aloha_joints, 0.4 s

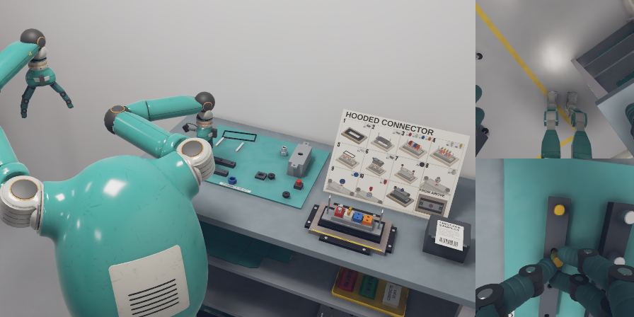R joints 120 -6 106 127 87 91 126, 359 -392 56, 1 0 -100, 74 -67 0, 0, tips 0 -7 145, 12 11 148, -12 2 144. L joints 129 45 -74 64 -72 108 -39, 552 98 274, 0 0 -100, 0 -100 0, 126, tips 0 75 145, 12 -74 147, -12 -74 147. Torso joints 435. Base. Camera -999 208 1031, 73 -40 -55, -46 -89 4
[2.244, 0.787, -1.289, 1.114, -1.259, 1.890, -0.688, 1.00, 0.000, 0.075, 0.145, 0.012, -0.074, 0.147, -0.012, -0.074, 0.147, 2.092, -0.108, 1.848, 2.208, 1.514, 1.589, 2.206, 0.00, 0.000, -0.007, 0.145, 0.012, 0.011, 0.148, -0.012, 0.002, 0.144, 0.435, 0.000, 0.000, 0.000]

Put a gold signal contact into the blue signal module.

[2.244, 0.787, -1.289, 1.113, -1.259, 1.890, -0.688, 1.00, 0.000, 0.075, 0.145, 0.012, -0.074, 0.147, -0.012, -0.074, 0.147, 2.117, -0.098, 1.815, 2.200, 1.468, 1.609, 2.209, 0.00, 0.000, 0.006, 0.139, 0.012, -0.005, 0.141, -0.012, -0.002, 0.142, 0.435, 0.000, 0.000, 0.000]
